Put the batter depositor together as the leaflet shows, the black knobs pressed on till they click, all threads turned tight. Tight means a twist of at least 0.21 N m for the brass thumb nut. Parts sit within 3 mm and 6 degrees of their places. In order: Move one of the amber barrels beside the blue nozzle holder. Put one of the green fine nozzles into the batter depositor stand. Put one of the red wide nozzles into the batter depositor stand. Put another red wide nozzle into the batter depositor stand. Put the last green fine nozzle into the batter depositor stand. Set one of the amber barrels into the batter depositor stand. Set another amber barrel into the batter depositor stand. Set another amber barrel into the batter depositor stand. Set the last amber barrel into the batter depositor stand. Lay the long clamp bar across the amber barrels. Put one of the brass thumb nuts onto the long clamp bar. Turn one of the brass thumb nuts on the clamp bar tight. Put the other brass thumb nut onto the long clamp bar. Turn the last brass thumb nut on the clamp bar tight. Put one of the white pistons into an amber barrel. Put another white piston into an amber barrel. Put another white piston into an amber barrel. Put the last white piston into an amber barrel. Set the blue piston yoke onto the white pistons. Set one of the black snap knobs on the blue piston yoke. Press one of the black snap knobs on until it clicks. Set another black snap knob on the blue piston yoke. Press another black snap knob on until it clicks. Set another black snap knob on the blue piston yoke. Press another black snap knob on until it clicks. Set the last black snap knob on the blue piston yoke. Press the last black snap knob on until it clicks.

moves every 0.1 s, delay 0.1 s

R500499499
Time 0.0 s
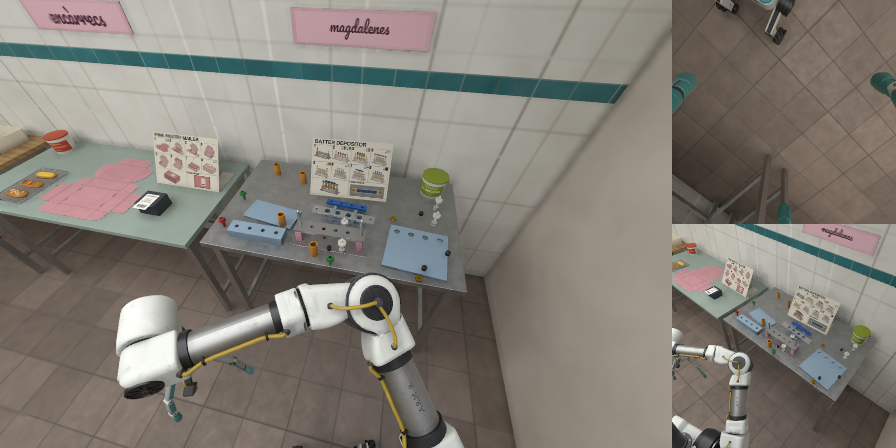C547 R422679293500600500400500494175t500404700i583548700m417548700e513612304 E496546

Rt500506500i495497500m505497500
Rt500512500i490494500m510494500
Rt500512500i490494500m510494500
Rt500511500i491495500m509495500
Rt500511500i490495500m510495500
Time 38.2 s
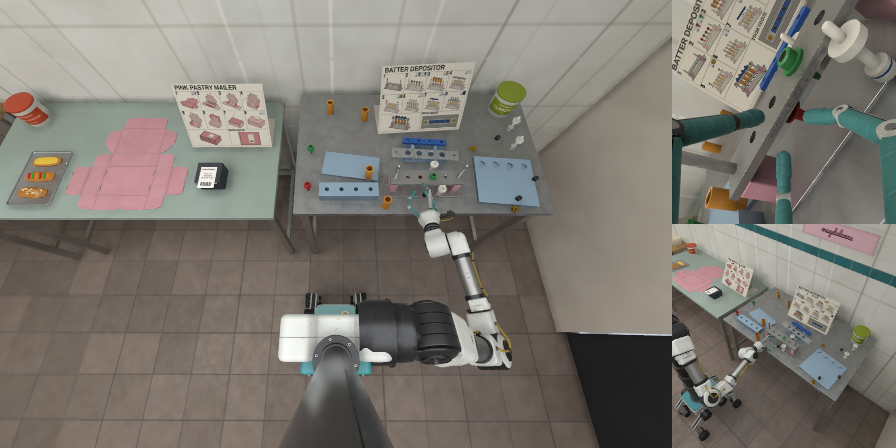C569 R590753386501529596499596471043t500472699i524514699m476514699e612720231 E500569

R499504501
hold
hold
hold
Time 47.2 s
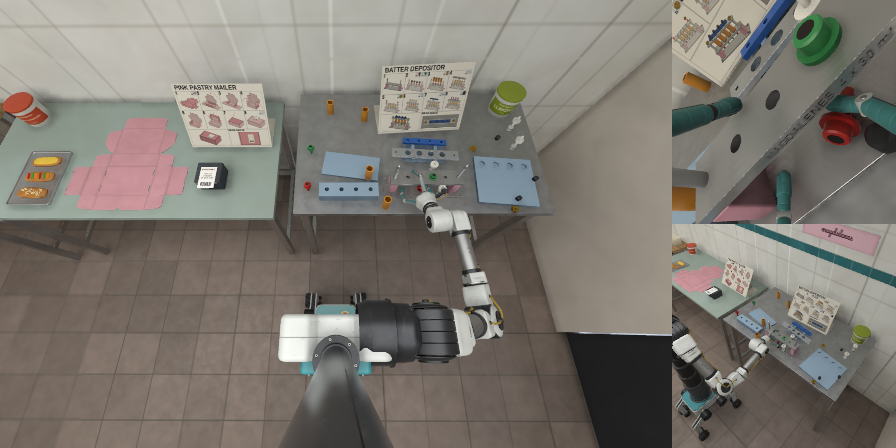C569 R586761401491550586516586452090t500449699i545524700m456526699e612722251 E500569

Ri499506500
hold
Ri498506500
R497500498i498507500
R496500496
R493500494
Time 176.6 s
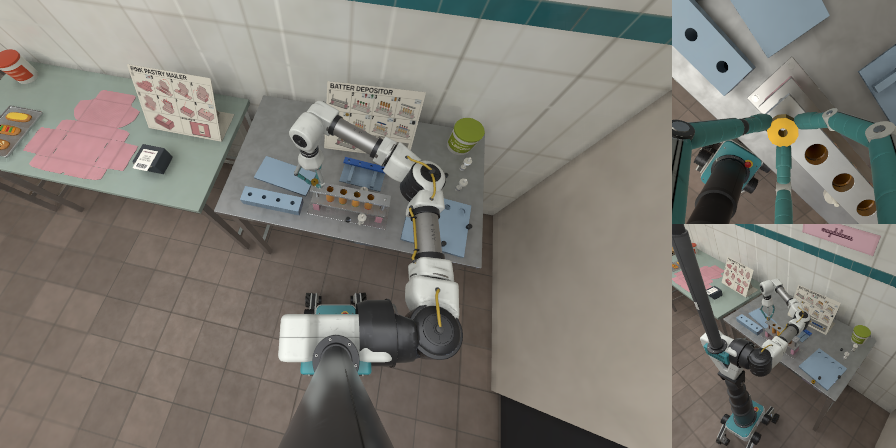C569 R478723379501600503600499509023t500481699i516508699m485508699e558659340 E500569

R499500499
R500502499499500500500t500517495i481487492m518487493
R501504499498500501500
R502505500
R501506500
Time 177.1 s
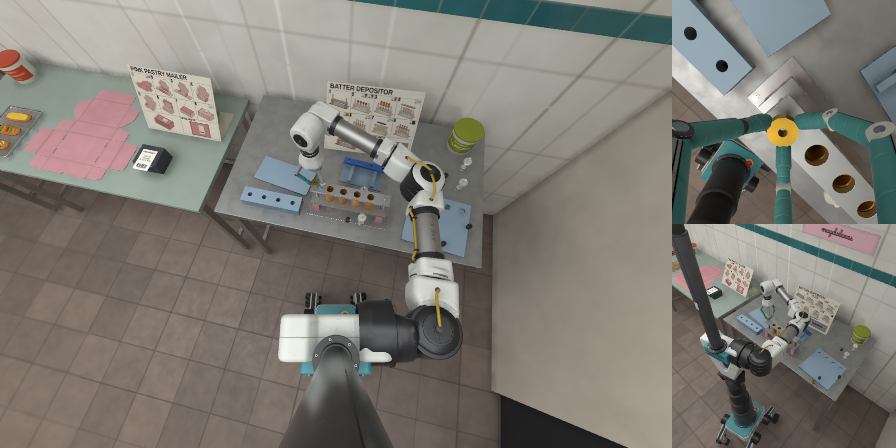C569 R478724379500600501600500510023t500481699i516508699m485508699e558660340 E500569

R500506499t500515495i482487492m516488493
R499507498
R499506499i483488493m515488493
R499504499i483487493m516488493
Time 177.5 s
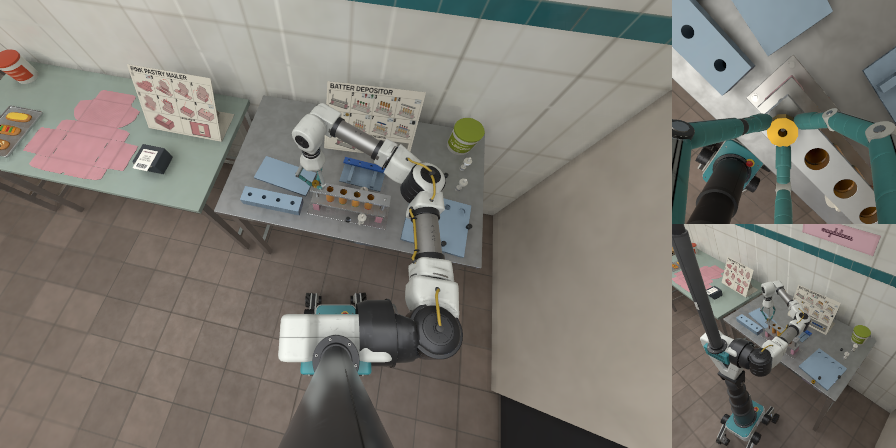C569 R479726379500600501600500510023t500481699i516508699m485508699e558661340 E500569

Rt500517495i482487492m517487492
R499499499i480486492m519487492
Rt500518494i480486491
hold
Rt500517494
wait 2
R497499499499501500500t500510497i489492496m510492496
R496499499499498499500t500501500i499499500m501499500
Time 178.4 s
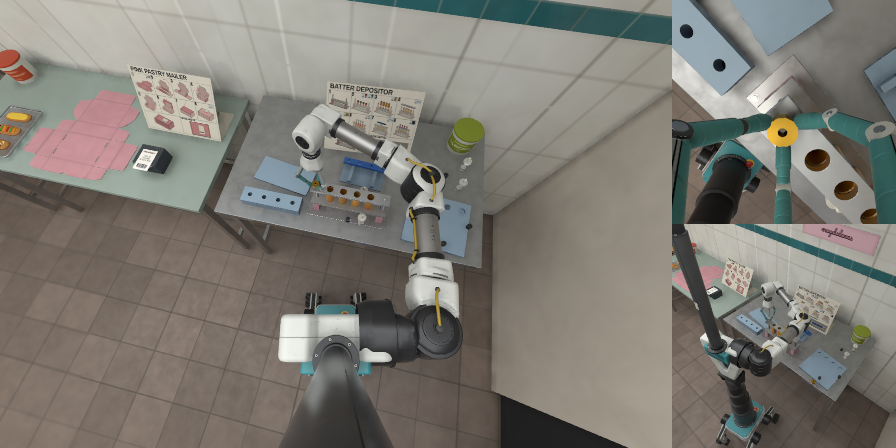C569 R479727379500600501600500510023t500481699i516508699m485508699e558662340 E500569

R496499498499480499500t500499500i501500500m499500500
R497499498500459500500t500498500i501500500m499500500
R498499498500443500500t500498500i501500500m499500500
R499499499500436500500t500497500i501500500m499501500
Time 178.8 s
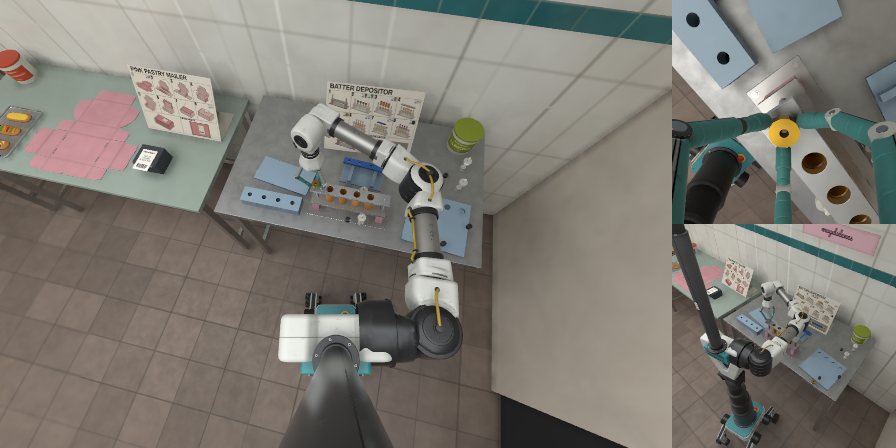C569 R478727379501600500596500527028t500480699i518510699m483509699e557661340 E500569

R499499499500434500500t500496501i504503500m495504500
R499499499500433500500m495505500
R499499499500433500500i503502500
R499499499500433500500t500499500m499501500
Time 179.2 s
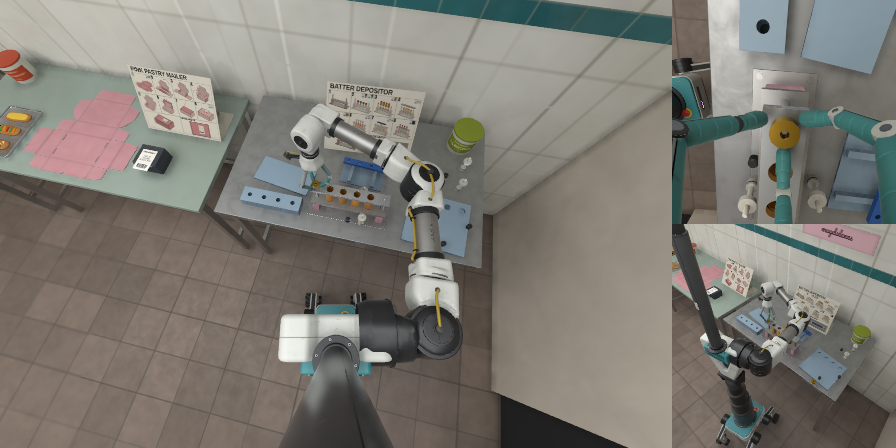C569 R478727379500600500554500584037t500475700i521512699m478512699e557660340 E500569

R499499499499433500500
R499499499499433500500t500503500i498499500m502498500
R499499499500433500500t500505500i496498500m504497500
R499499499500436500500t500505500i496498500
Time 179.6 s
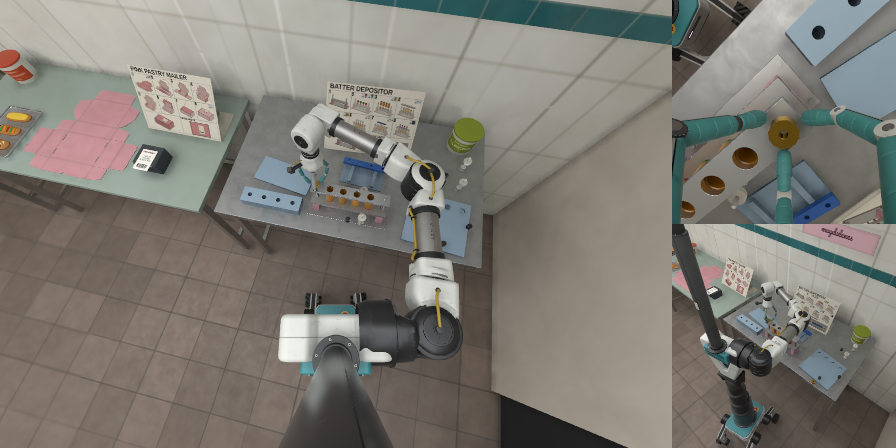C569 R478727379500600500482500598038t500475700i522513699m477513699e557658340 E500569

R499498498500455500500t500504500i496498500m504498500
R499499498500480500500t500504499i496498499m504498499
R499499499500515500500t500513495i484491494m516491494
R499499499500543500500t500514495i483490493m518490493
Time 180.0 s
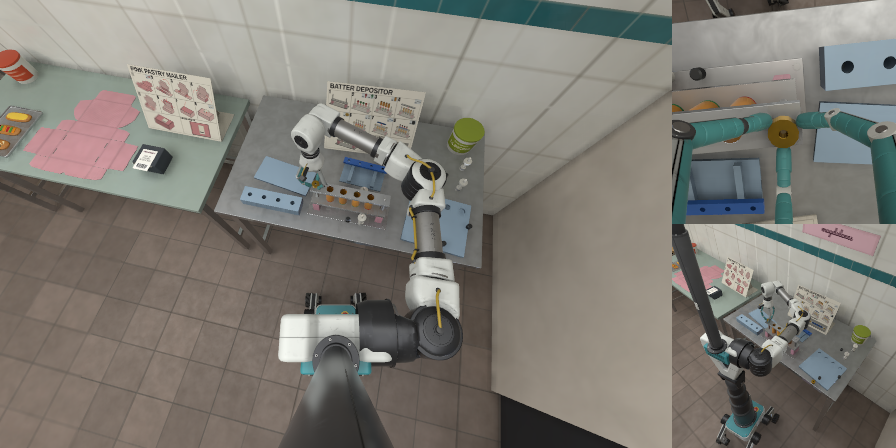C569 R478727379500600500433500574027t500481700i517510699m482510699e558658340 E500569

R499499499500562500500i485491494m516490494
R498499499500570500500t500515495i482490493m517488493
R498498498500573500500m518487493e498507500
R499498498500574499500i481489493
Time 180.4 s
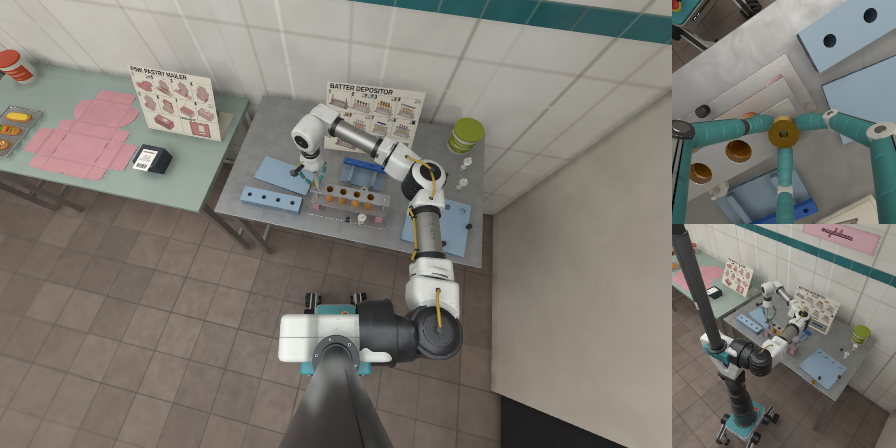C569 R478727379500600500483500599024t500482698i515509698m484511698e558658340 E500569

R499499498500574499500i482489493m518486493
R499499498501574500500
R499498498501574500500
R499498498501574500500t500517494i479487491m520484491
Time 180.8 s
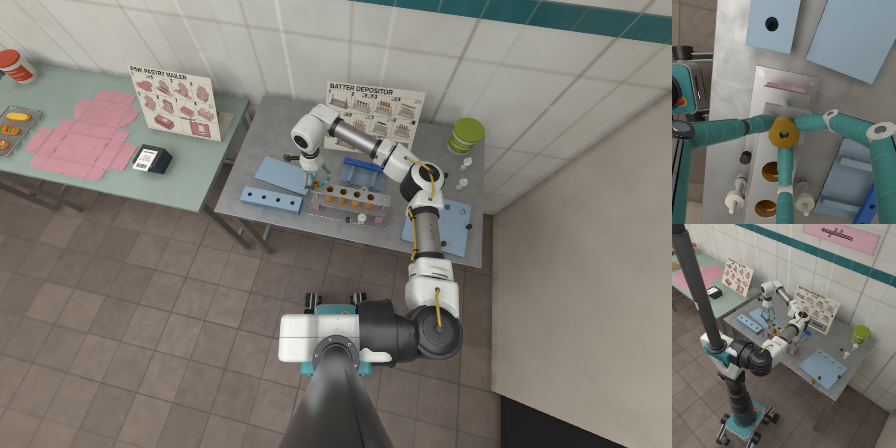C569 R478727379500600500561500579023t500483698i515509698m484511699e557660340 E500569

R499499498500574500500t500519494i476486490m523483490
R498499498500574500500t500521492i473485488m525481488
R498498498500574500500
R498498498500574500500t500520493i474485489m523481489
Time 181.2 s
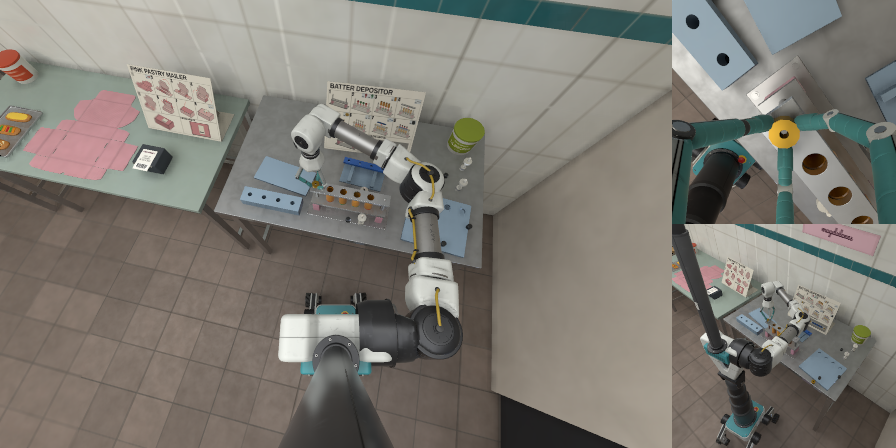C569 R478727379500600500600500508023t500483698i515509698m485510698e557661340 E500569

R498498498500574500500i474484488m524481489
R498498498500574500500e498510499
R498499498500574500500
R498499498500574500500
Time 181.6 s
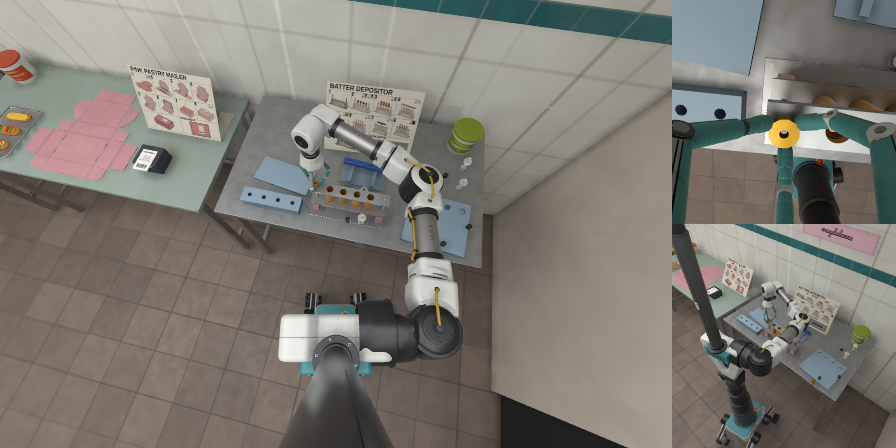C569 R478727379500600500573500432023t500483698i515509698m485510698e557663339 E500569

R498498498501573499500
R498498498500573499500
R498499498500574499500i473485488m522481489
R498499499500574500500
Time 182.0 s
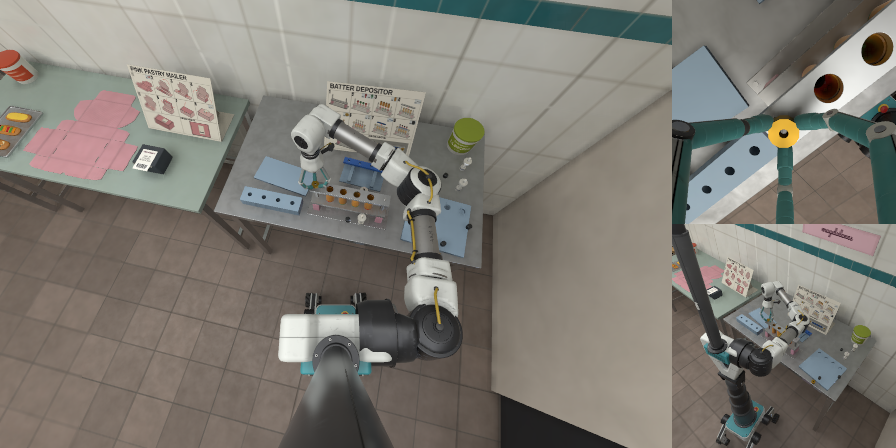C569 R478727379500600500500500400023t500482698i515508698m485510698e556665339 E500569

R498498499501574500500
R498498499501574500500
R498499499501574500500
R498499499500574500500
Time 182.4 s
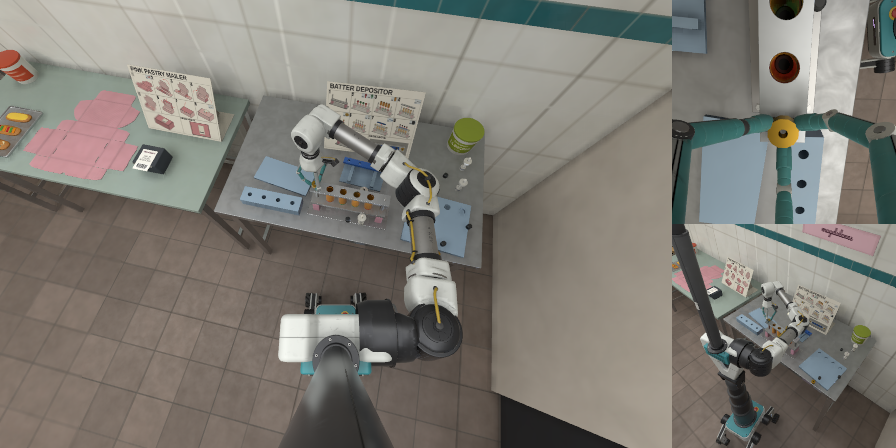C569 R478727379500600500426500432023t500482698i514509698m484509698e556668339 E500569

R498499499500574500500
R499499499500570500500t500518494i479488491m519484491
R499498499500551500500t500514496i484490494m515487494
R499499499500529500500t500515496
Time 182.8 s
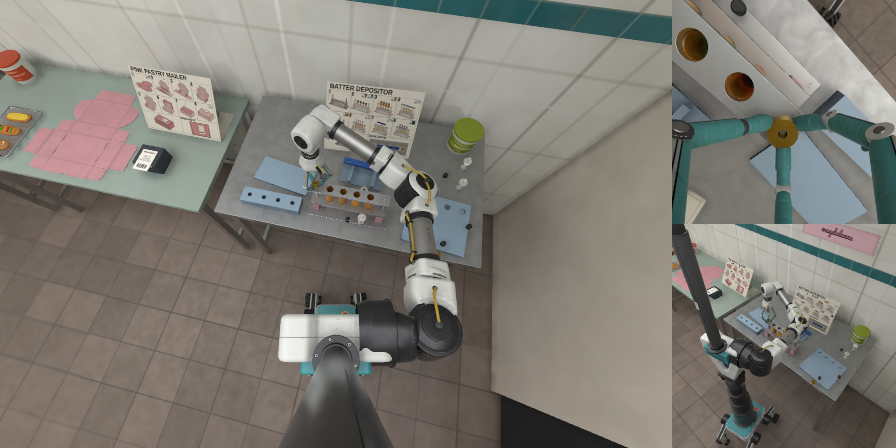C569 R478727379500600500400500508023t500482698i514509698m484508698e555670339 E500569

Rm516487493
hold
Ri485490494m515488493
Rt500514496i486490494m515488494
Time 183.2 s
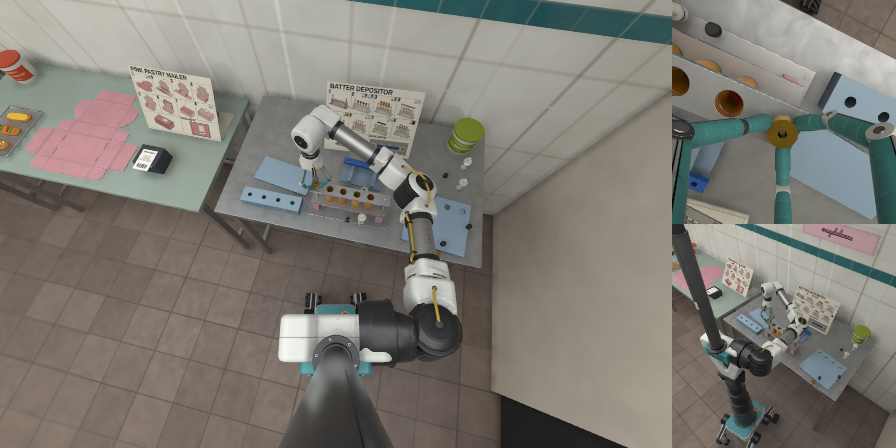C569 R478727379500600500405500533023t500481699i514509698m483508699e555671339 E500569

Rt500507498i493495497m508494497
R500498499t500501500i499500500m500500501
R500498500501489499500t500499500i501501500m499500500
R500498500501467499500t500498500i501501500m499500500
R499499499500446500500t500498500i501500500m498500500
R499499499500433500500t500497500i502500500m498502500
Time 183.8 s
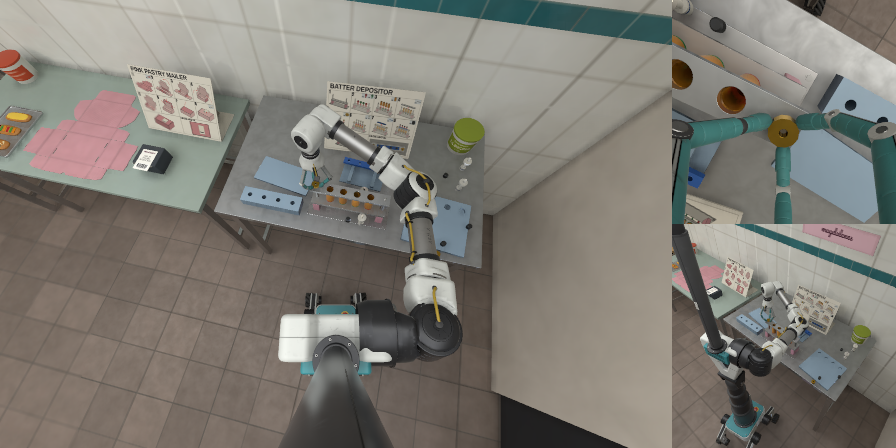C569 R478727380500600500402500521028t500479699i516511699m482509699e555670339 E500569

R500499499500428500500t500497500i503500500m497502500
R499499499500427500500i504502500
R499499498500426499500t500498500m498502500e500496501
R499499499500426499500i503501500
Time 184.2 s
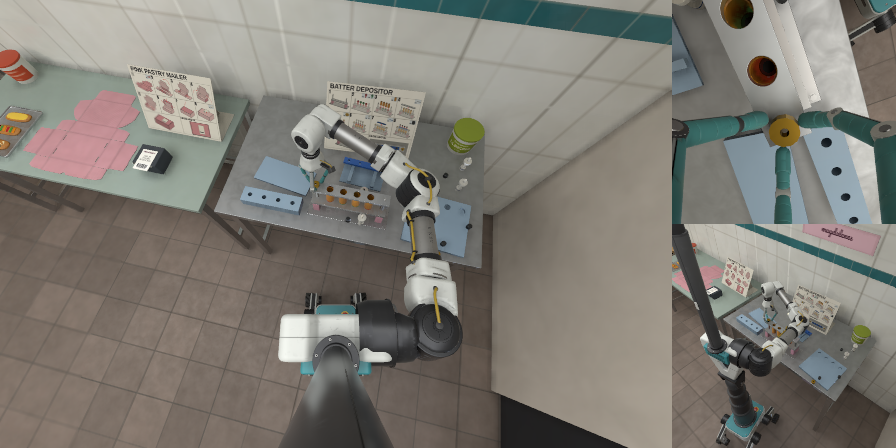C569 R478727379500600500415500447034t500476699i519512699m479511699e556667339 E500569

R499499499500426500500
R499499499500426500500t500499500
R499499499500426500500
R499499499500426499500
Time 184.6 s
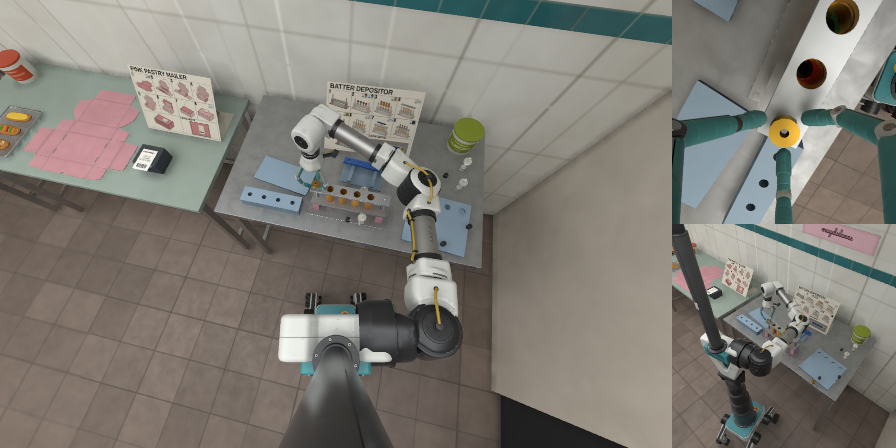C569 R478727379500600500481500402038t500474699i522513699m478512699e557666339 E500569

R499499499500426499500
R499499499500426500500
R499499499500426500500
R499499498499427500500
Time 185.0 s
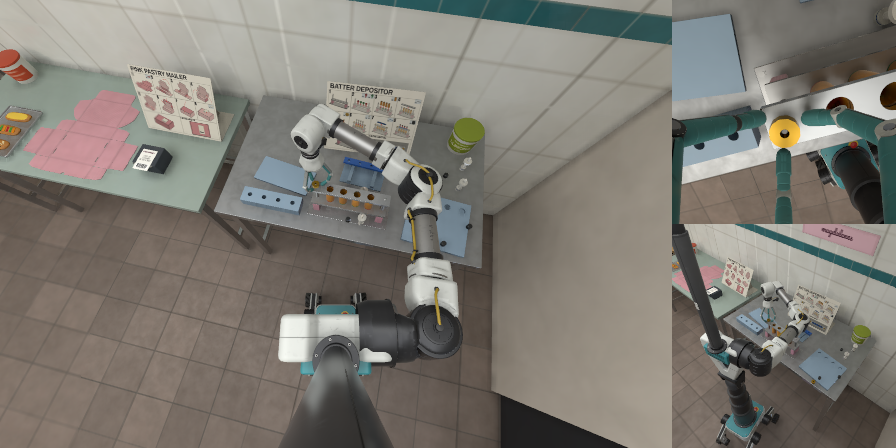C569 R478727379500600500560500420039t500474699i522513699m478512699e557663340 E500569

R499499498499427500500
R499499499500426500500
R499499499500426500500
R499498499500426500500
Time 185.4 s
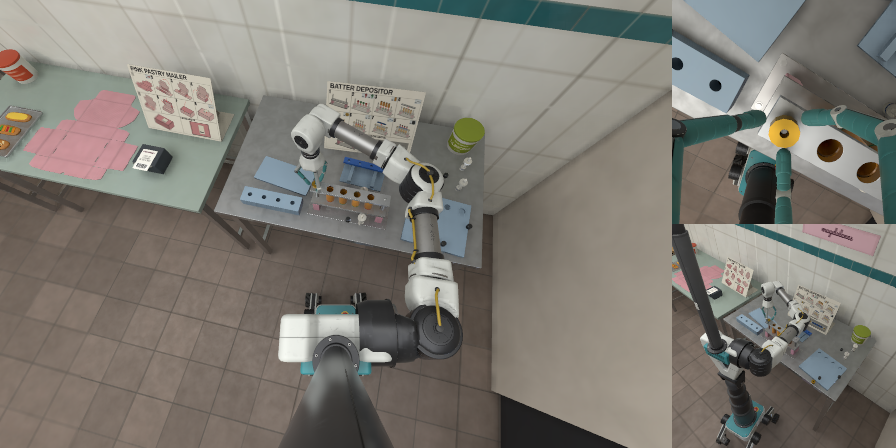C569 R478727379500600500599500490039t500474699i522513699m478512699e557661340 E500569

R499499499500426500500
R499499499500426500500
R499499499500426500500
R499499498500426500500
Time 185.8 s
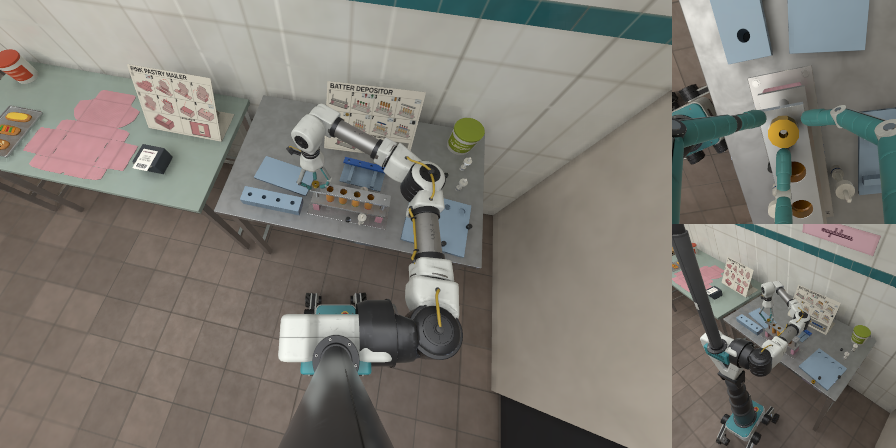C569 R478727379500600500575500567039t500474699i522513699m478512699e558659340 E500569

R499499498500426499500
R499499499500426499500
R499499499500427499500t500504500i497498500m504498500
R499499499500427500500
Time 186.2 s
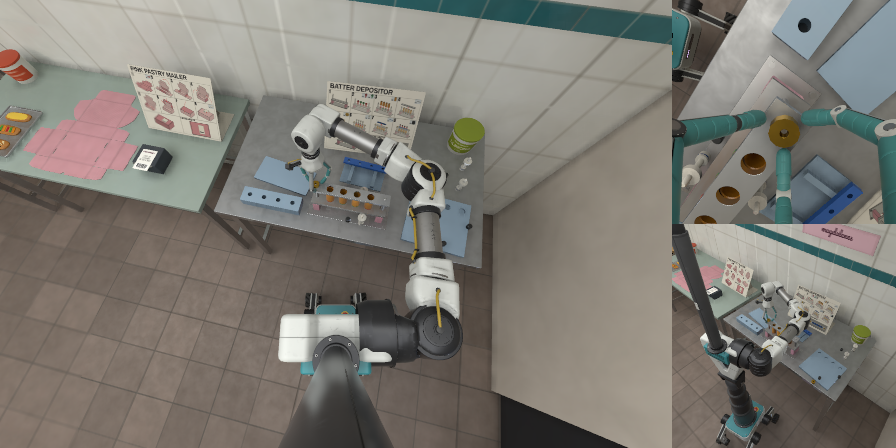C569 R478727379500600500501500600039t500474699i522513699m478512699e558658340 E500569

R499499499499439500500t500504500i497498500m504498500
Rt500504500i497498500m503498500
R499499499500495500500t500500501i499500500m501500500
R498499499500529500500t500508498i489494497m511494497e498505500
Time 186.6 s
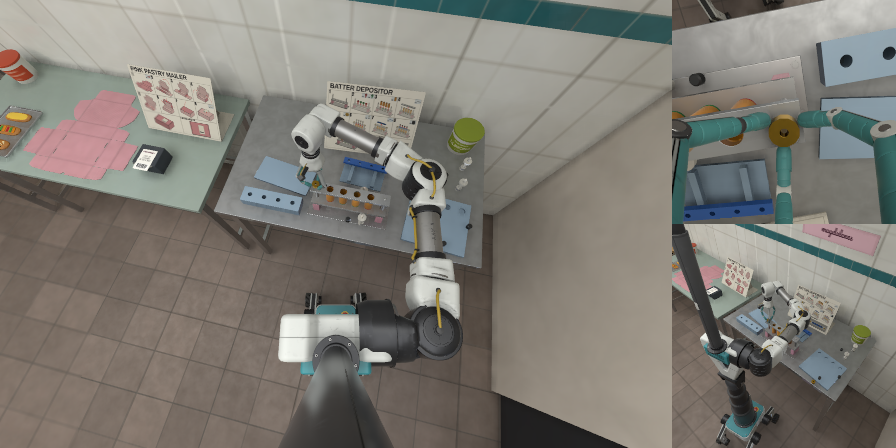C569 R478727380500600500437500577029t500479699i519510699m483510699e558657340 E500569

R499499499501554500500t500518494i477487491m523487491
R499499498500567500500t500518493i477487491m523486490
R499499498500572500500t500518494i477488491m522485490
R498499498500574500500t500516494i478489491m519485491
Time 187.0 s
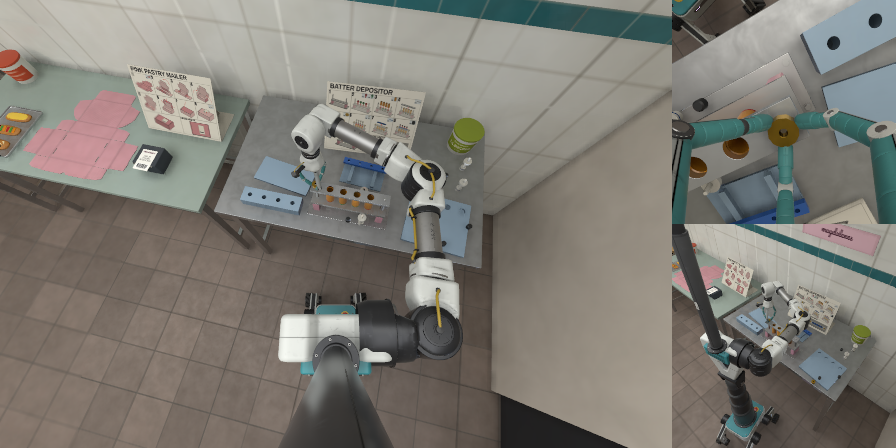C569 R478727379500600500476500597023t500482698i516509698m486510699e558659340 E500569

R498499499501574500500t500515495i479489492
R498499499501574500500
R498499499501574500500t500516494i478488491m521484490
R498499499500574500500t500518494i476487490m522483489
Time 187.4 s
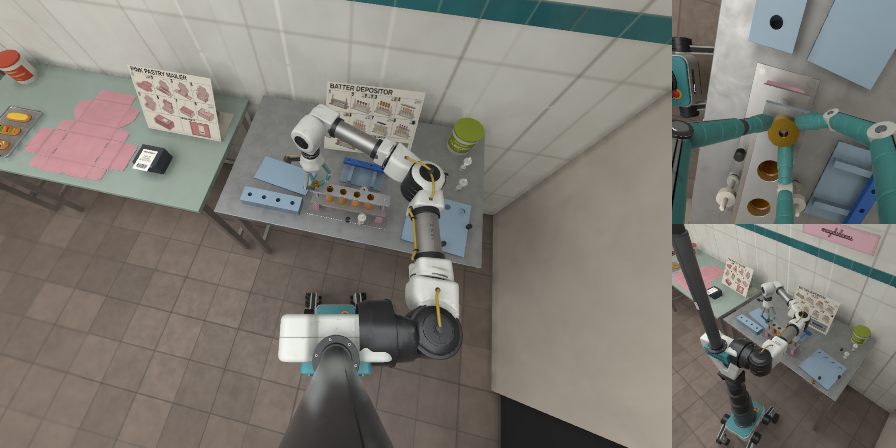C569 R478727379500600500555499584023t500482698i516509698m486510699e557659340 E500569

R498499499500574500500t500520493i474485489m525482488
R498498499500574500500t500522492i472484487m527480486
R498498499501574500500e500508499
R498499499501574500500t500521492
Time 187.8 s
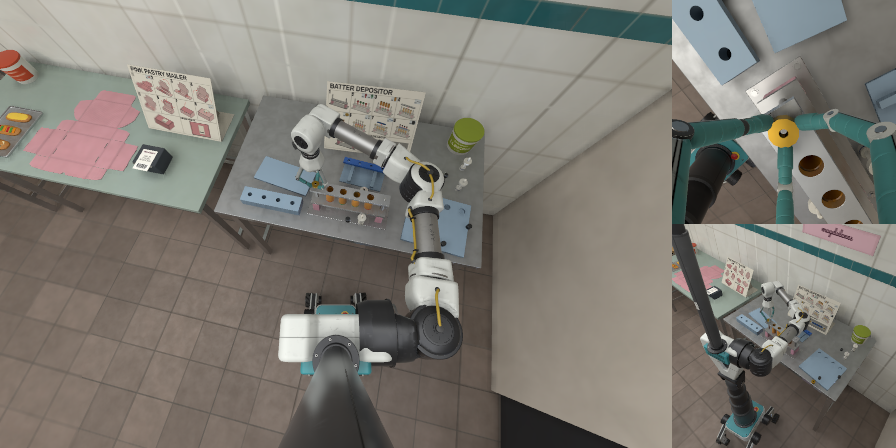C569 R478727379501600500599499516022t500482698i515509698m486510698e557661340 E500569

R498499499501574500500t500521493
R499499499501574500500
R499498499501574500500
R499498500501574500500
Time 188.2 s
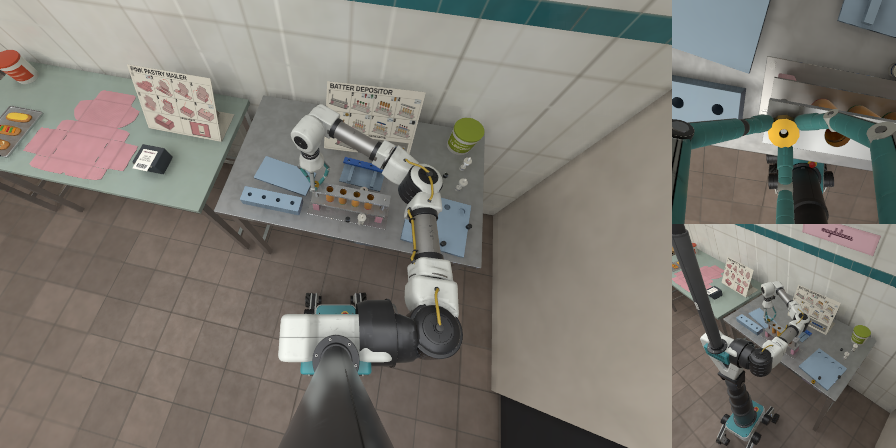C569 R478727379501600500578500438022t500482698i515509698m486510698e557663340 E500569

R499499500501574500500
R499499500501574500500
R499499500500574500500
R499499500500574500500m526479487
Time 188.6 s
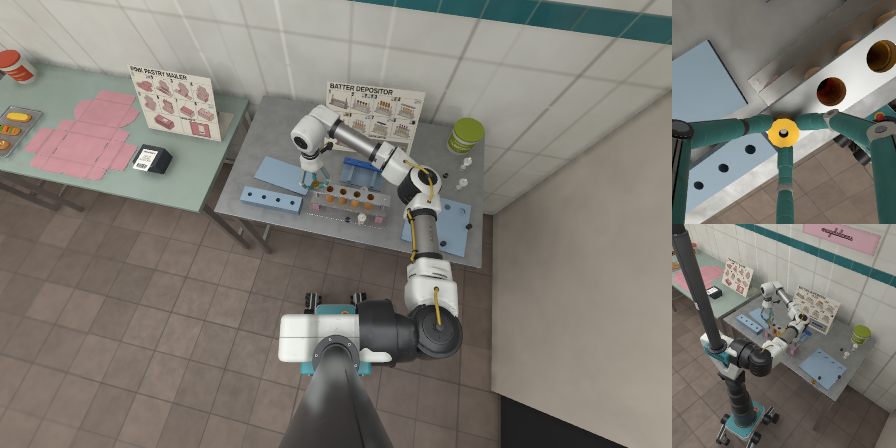C569 R478727379501600500507500400022t500482698i515509698m486509698e557665340 E500569

R499499500500574500500
R499499499501574500500e500511498
R499499499501574500500
R500499499501574500500
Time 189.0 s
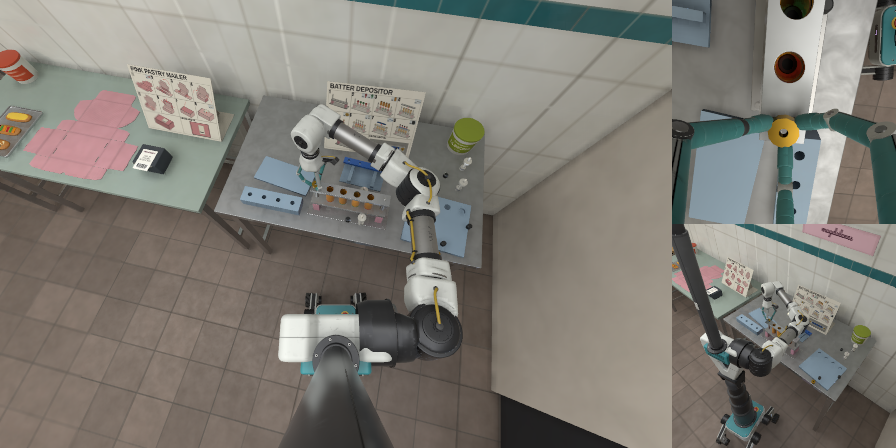C569 R478727379500600500432500427022t500482698i515509698m486509698e556667339 E500569

R500499499500574500500t500520493i473485488m525480487
R500499499500574500500
R499499499500561500500
R499499499500539500500
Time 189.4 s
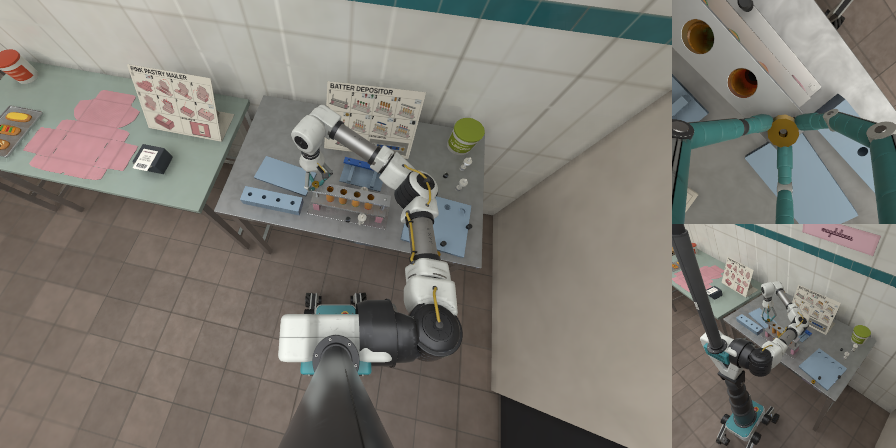C569 R478727379500600500400500501022t500482698i515509698m486509698e556670339 E500569

R499498499500519500500t500521492i472484487m526479486
hold
hold
Rt500523492i470483486m528478485
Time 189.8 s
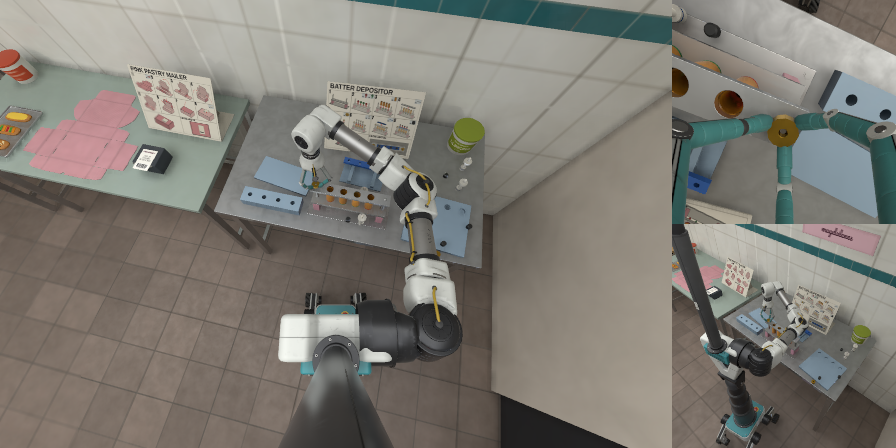C569 R478727379500600500406500535022t500482698i515509698m486509698e556671338 E500569

Rt500518494i476487490m522482489
R500498498t500506498i492495497m508494497
R500498498500497499500t500499500i501500500m499500500
R500498498500478499500t500499500i501501500m499501500
R500498498500456499500t500498500i501501500m499500500
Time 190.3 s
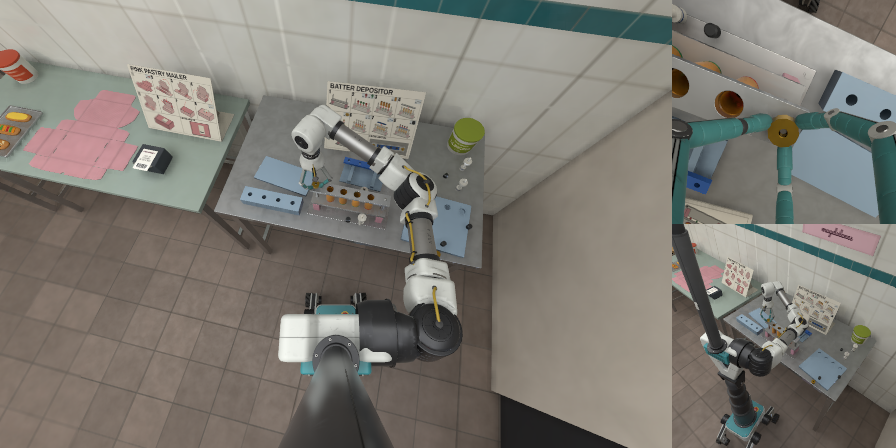C569 R478727379500600500406500533026t500480698i517510698m484510699e556671338 E500569

R499499499500438500500t500498500i501500500m499500500
R499499499500430500500t500497500i502500500m498501500
R499499499500427500500t500499500
R499499499500426500500m499502500
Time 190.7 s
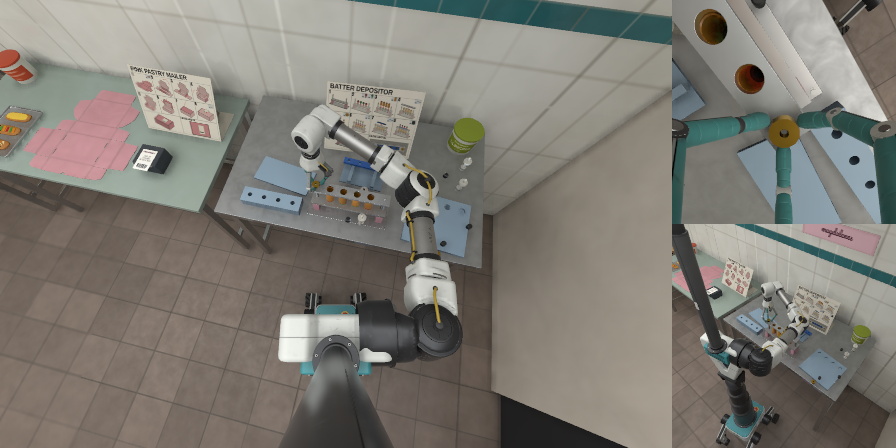C569 R478727379500600500405500468031t500477698i519511699m482510699e556669339 E500569

R499499498500426500500t500499500i502501500m497502500
R499499499500426500500t500498501i503502501
R499499499500427500500t500497501
R499499499500427499500m499501501
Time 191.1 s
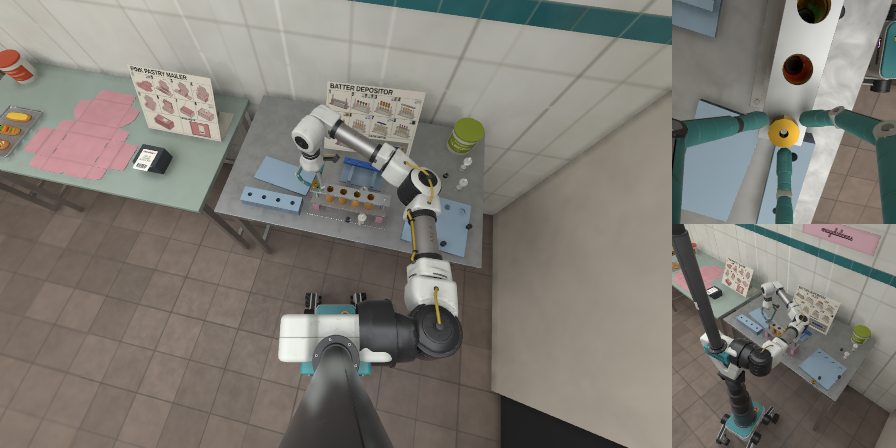C569 R478727379500600500459500409036t500476699i521512699m479513699e557666339 E500569

R499499499500426499500
R499499499500426500500m499500500
R499499499500426500500
R499499499500426500500
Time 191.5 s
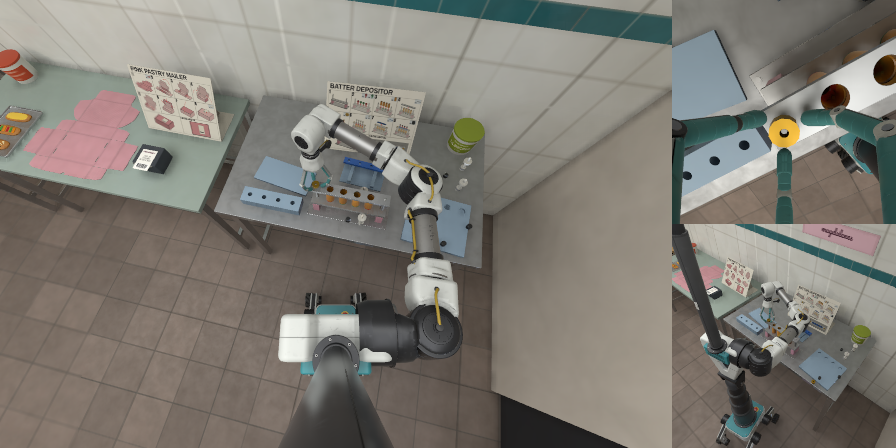C569 R478727379500600500540500408038t500474699i522513700m478513699e557663340 E500569

R499499498500426500500e501499500
R499499498500426500500
R499499499500426500500
R499499499500426499500
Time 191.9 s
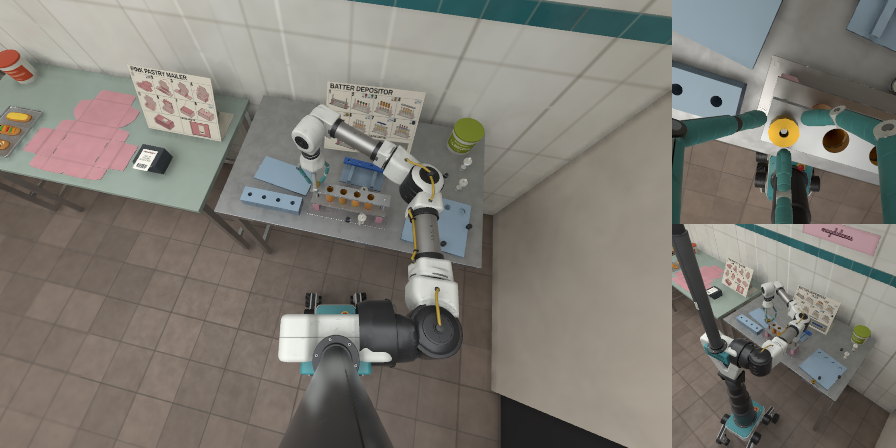C569 R478727379500600500594500467039t500474699i522513700m478513699e558662340 E500569

R499499499500426499500
R498499499500426500500
R499499499500427500500
R499499499500427500500
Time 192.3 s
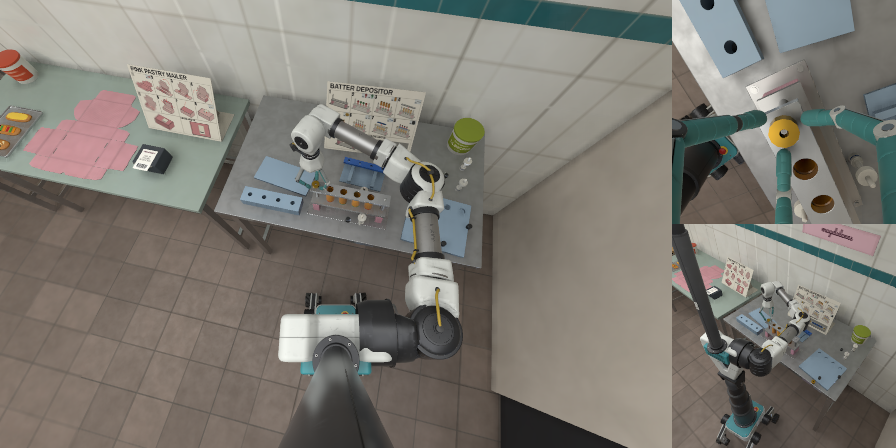C569 R478727379500600500588500548039t500474699i522513700m478513699e558661340 E500569

R499499499500426500500
R499499499500426499500
R499499499499426499500
R499499498499426499500t500502500i498499500m502499500
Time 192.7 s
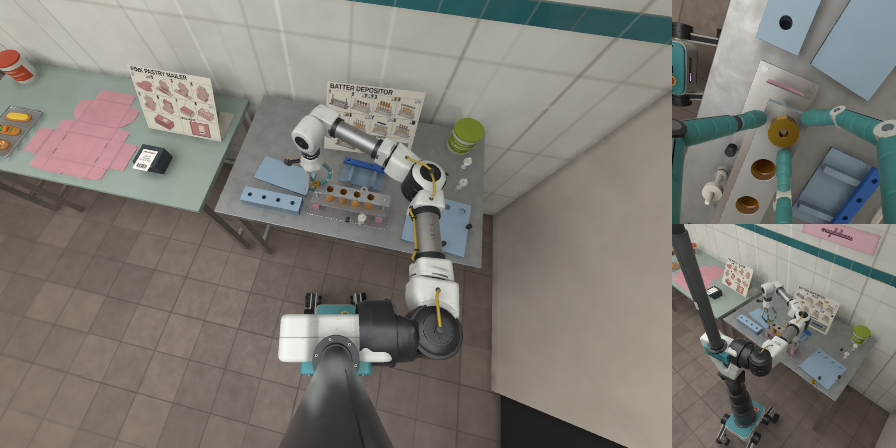C569 R478727380500600501525499597039t500474699i522513700m478513699e558659340 E500569

R499498499499426500500t500504500i496497500m504498500
R499498499500430500500t500504500i496497500
R499499499500451500500t500504500i496498500m504498500
R499499498500477500500i496498498m504498499
